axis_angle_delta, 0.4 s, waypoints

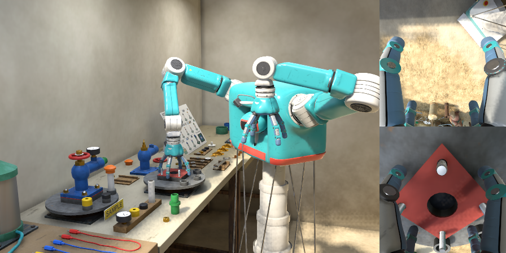R 404 -161 76, 0 0 -100, -73 69 0, 125, tips 0 -70 123, 69 0 124, 0 69 124, -69 0 124. L 305 402 328, 0 0 -100, 0 -100 0, 126, tips 0 73 123, 73 0 123, 0 -73 123, -73 0 123. Base. Camera 986 1475 605, -37 -91 -19, -93 38 -2

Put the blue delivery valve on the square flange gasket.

right position: 0.0 -0.1 1.6; gripper: 12.6; index: 0.1 0.0 -0.1; middle: 0.0 0.1 0.0; ring: -0.1 0.0 0.0
left position: 0.0 0.0 0.0
base: 0.0 0.0 0.0
